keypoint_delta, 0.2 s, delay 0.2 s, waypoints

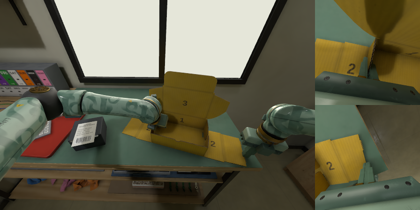R 350 439 249, -6 100 6, 95 7 -31, 0. L 2 439 406, 16 86 48, 95 0 -31, 3. Base. Head 14 38. Camera 458, 0 62 79, 100 0 0

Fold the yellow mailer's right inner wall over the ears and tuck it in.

R524506519500502490508501487 L498514498508496504499496506 E498500
